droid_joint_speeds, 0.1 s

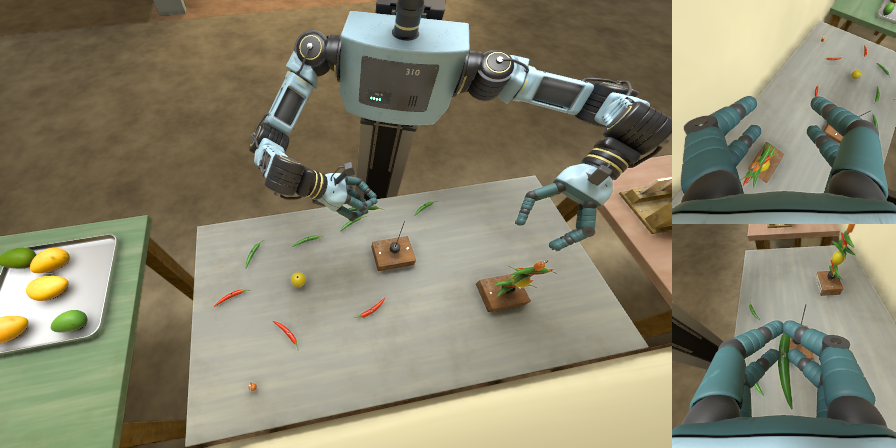R joints 49 22 -30 94 98 -97 38, 449 -18 1100, -26 78 -57, 95 31 0, 0, tips 19 -7 131, 19 6 130, -19 12 131, -19 -13 131. L joints 71 82 -45 108 103 -66 82, 527 312 1214, 63 -44 -64, -57 -82 0, 55, tips 19 35 131, 19 -36 131, -19 -35 131, -19 35 131. Torso joints 733. Base. Camera 889 -2 1719, -51 -11 -86, -21 98 0

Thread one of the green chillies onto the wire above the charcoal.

[0.04, -0.10, -0.06, -0.07, -0.01, 0.01, -0.03, 1.00, 0.000, 0.000, 0.000, 0.000, 0.000, 0.000, 0.000, 0.000, 0.000, 0.000, 0.000, 0.000, 0.00, 0.00, 0.00, 0.00, 0.00, 0.00, 0.00, 0.50, 0.000, 0.000, 0.000, 0.000, 0.000, 0.000, 0.000, 0.000, 0.000, 0.000, 0.000, 0.000, 0.000, 0.000, 0.000, 0.00]
